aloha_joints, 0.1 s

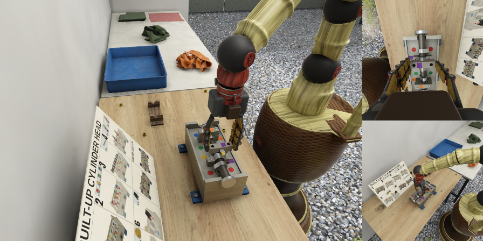R joints -28 7 23 95 0 54 -63, 511 252 180, 0 0 -100, 100 1 0, 71. Torso joints 161. Base. Camera 722 709 659, -15 -76 -63, -98 18 1
[-0.480, 0.123, 0.406, 1.661, 0.004, 0.944, -1.108, 0.54, 0.161, 0.000, 0.000, 0.000]

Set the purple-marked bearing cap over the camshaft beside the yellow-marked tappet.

[-0.483, 0.128, 0.414, 1.665, -0.007, 0.927, -1.099, 0.47, 0.161, 0.000, 0.000, 0.000]
